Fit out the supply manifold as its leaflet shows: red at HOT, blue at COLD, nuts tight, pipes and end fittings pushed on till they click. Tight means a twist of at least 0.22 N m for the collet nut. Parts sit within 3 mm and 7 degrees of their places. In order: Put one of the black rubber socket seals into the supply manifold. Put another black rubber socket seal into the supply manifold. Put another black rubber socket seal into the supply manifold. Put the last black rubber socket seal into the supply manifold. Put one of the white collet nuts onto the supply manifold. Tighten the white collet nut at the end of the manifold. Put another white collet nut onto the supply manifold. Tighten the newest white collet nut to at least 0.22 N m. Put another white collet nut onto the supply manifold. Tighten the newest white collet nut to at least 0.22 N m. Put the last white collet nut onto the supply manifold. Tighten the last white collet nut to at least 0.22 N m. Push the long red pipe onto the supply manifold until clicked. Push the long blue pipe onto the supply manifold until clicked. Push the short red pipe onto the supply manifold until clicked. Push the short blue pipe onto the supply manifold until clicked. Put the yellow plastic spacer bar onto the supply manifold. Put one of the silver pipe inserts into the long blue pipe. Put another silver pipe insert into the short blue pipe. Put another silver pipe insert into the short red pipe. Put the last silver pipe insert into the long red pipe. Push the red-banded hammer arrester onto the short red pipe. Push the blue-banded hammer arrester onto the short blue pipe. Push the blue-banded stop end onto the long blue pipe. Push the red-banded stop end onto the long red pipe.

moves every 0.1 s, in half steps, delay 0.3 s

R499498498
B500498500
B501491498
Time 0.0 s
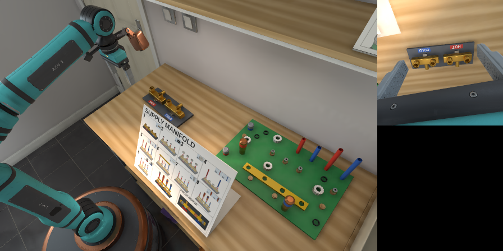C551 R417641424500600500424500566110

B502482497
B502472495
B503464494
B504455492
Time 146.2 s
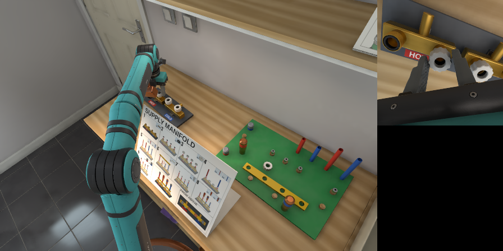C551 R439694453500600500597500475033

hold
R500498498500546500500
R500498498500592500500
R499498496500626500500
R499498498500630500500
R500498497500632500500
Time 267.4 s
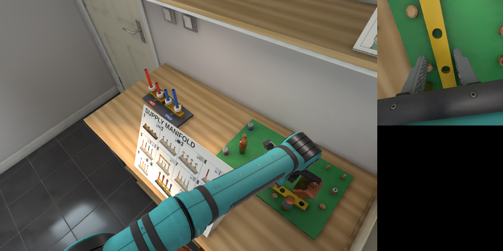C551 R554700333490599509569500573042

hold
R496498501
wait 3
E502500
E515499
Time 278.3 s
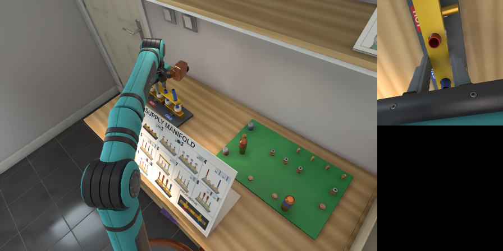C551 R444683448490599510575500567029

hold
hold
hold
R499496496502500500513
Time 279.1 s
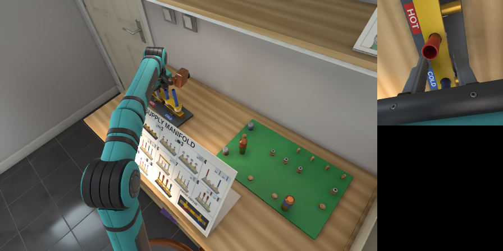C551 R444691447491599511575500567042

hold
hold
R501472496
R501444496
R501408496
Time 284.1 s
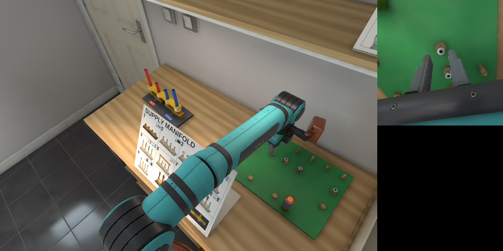C551 R561698366500600500574500568026

E367510
E348511
E339512
E341512
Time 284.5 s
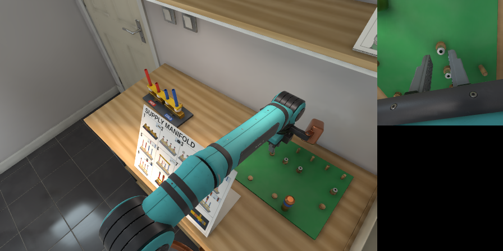C551 R561698366500600500574500568026

E354511
E377509
E409507
E445504
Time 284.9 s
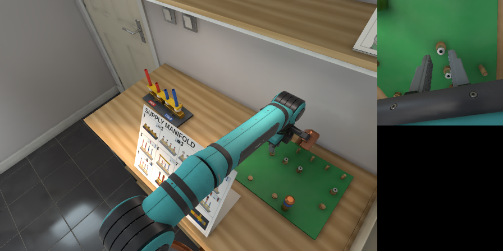C551 R561698366500600500574500568026

hold
hold
hold
hold
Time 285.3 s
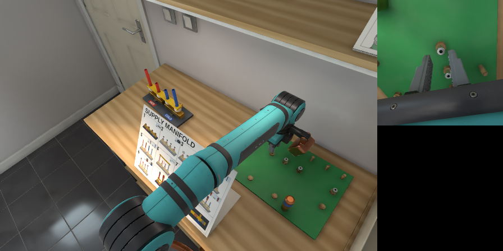C551 R561698366500600500574500568026

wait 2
R500510500
R500524500
R500534500
R500532500
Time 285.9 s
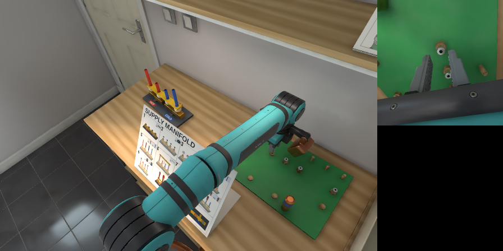C551 R561698366500600500574500568026

R499522499
R499512499
R499504499
hold
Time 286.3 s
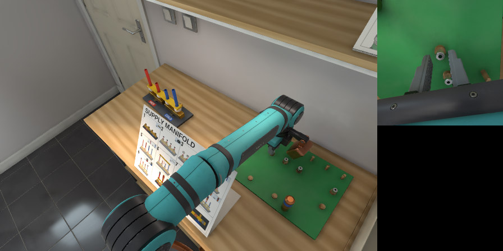C551 R561703366500600500574500568026

R499498499500500500493
hold
hold
hold
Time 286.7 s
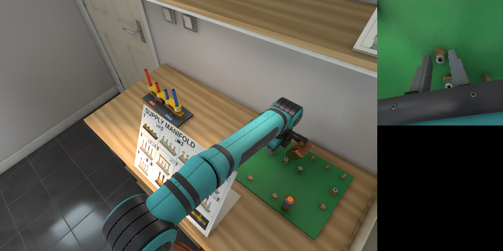C551 R561705366500600500574500568026

R499498499500500500489
hold
hold
hold
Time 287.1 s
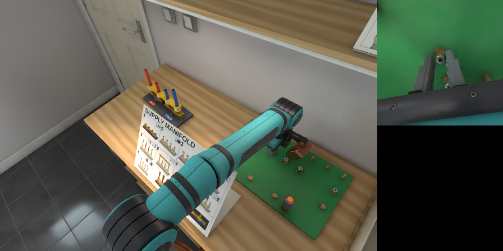C551 R561705366500600500574500568014

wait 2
R499476499
R497454500
R489442506
R474446514
R449450529
R424450544
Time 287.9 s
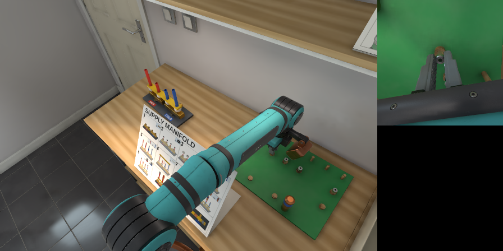C551 R561702366500600500574500568014

R405448556
R396448562
R392450564501502501500
R392452564
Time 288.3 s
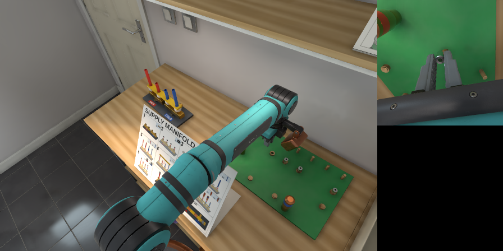C551 R552692372500600499574500568014

R392452564501502501500
R393452565
R391452564501502501500
R392452564
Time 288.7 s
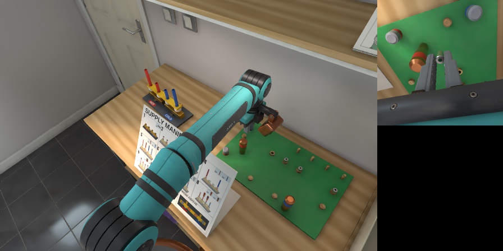C551 R535684382500600500574500567014

R393452563501502501500
R393450563
R393452563
R392452562
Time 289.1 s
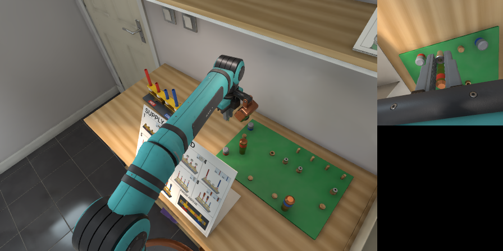C551 R516676394500600500575500566014

R392452562500502500500
R394452564
R392452565
R393454563
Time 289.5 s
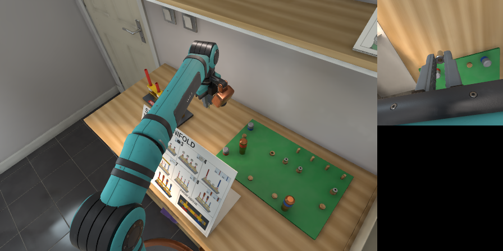C551 R497668405501600500575500566014

R398460560
R407466552
R429478539
R451490526
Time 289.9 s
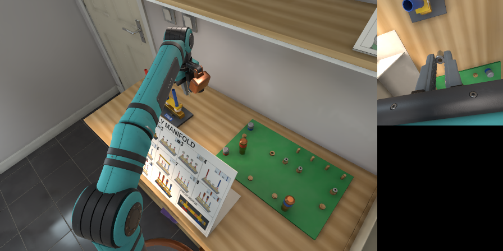C551 R478660417501600500576499565014

R475496513
hold
hold
hold
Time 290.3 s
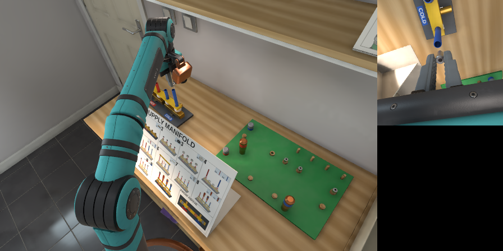C551 R464656426501600500576500565014

hold
hold
R501498496
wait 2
R501496496
hold
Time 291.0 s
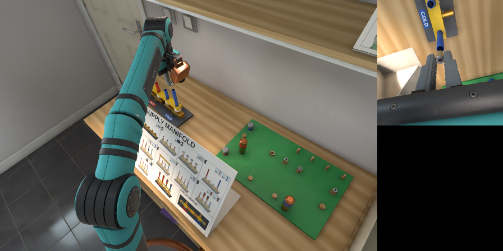C551 R463656426501600500576500565014

hold
R498510499
R498520499
R498520499
R500508497502500501500
hold
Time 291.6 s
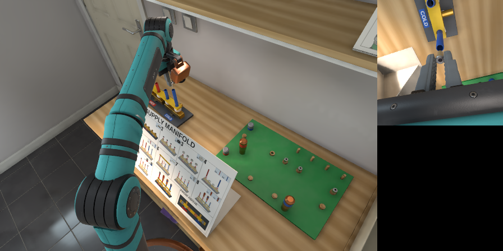C551 R464656426501600500576500565014

hold
R500496497
hold
hold
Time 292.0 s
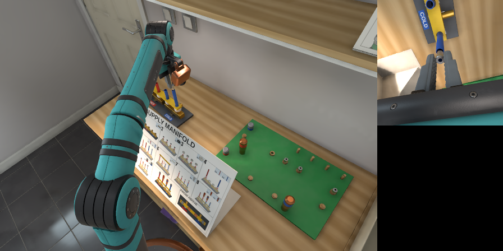C551 R463659426500600500576500565014

R500500497
R500506497
R500512497
R500520497
R500524497
R498518496
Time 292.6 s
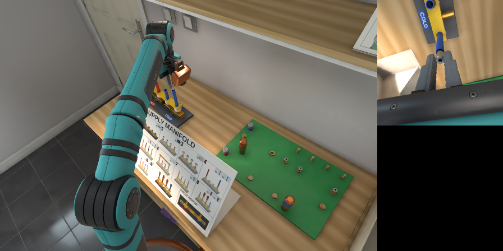C551 R463659426500600500576500565014

R498508496
hold
hold
R500496497500500500513
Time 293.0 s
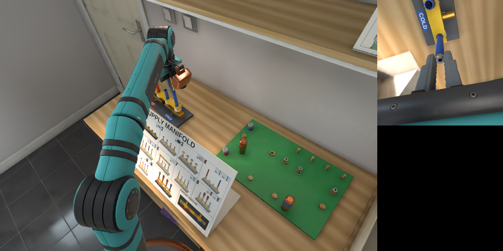C551 R463664426500600500576500565014

hold
hold
hold
hold
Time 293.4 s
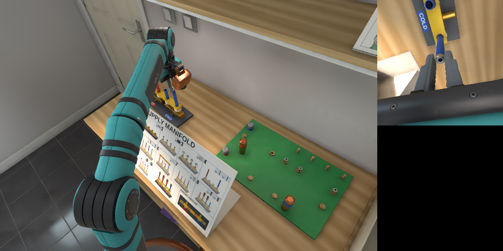C551 R463664426500600500576500565027

hold
R500482497
R504468495
R520468483
R543482468
R571500448500502500500
R590510435
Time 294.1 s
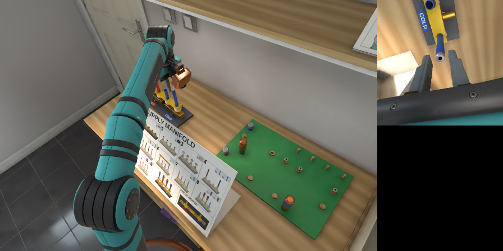C551 R463662426500600500576500565027

R604520425
R606524425
R607526423
R607526423
